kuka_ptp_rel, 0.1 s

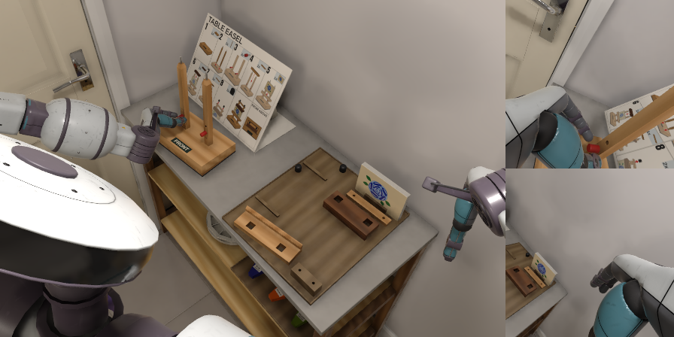R joints 9 110 12 127 81 -54 50, 576 -387 421, 0 0 -100, 100 0 0, 119, tips 21 -14 152, 30 130 154, 6 130 155. L joints 96 64 -117 102 1 -59 -165, 775 465 107, 85 -24 -48, -18 -97 17, 11, tips 22 -36 153, 23 -80 155, 9 -55 87. Torso joints 521. Base. Camera -27 -307 1129, 55 34 -76, 52 -86 0

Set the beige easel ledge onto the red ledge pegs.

L: PTP_REL {A1 0.10, A2 0.95, A3 -0.01, A4 1.19, A5 -0.25, A6 -0.32, A7 -0.20}
